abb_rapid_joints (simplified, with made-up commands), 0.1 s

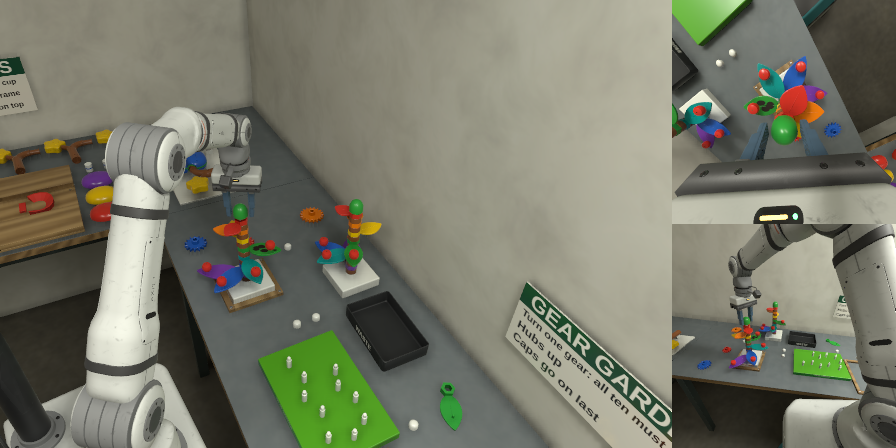R joints -45 29 88 0 63 -10, 464 407 261, 1 0 -100, -82 57 -1, 45. Torso joints 516. Base. Camera 64 -543 1037, 46 63 -62, 83 -56 4
MoveAbsJ [-45.3,28.7,88.3,-0.2,62.6,-10.2], v10, fine, tool0;
g_MoveTo 44.7;
Set_torso [516.0];
Set_base [0.0,0.0,0.0];

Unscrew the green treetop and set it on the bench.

MoveAbsJ [-45.2,28.7,88.3,0.0,62.5,19.6], v10, fine, tool0;
Set_base [0.2,0.0,0.0];
